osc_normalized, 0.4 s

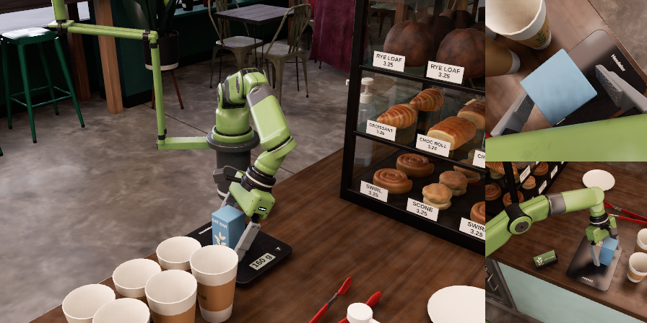R 595 -19 961, 12 -45 -88, -93 -35 5, 104. Camera 1516 -5 1601, -90 2 -44, 3 100 -1

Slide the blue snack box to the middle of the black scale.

[-0.087, -0.062, -0.018, 0.000, 0.000, 0.000, -1.00]
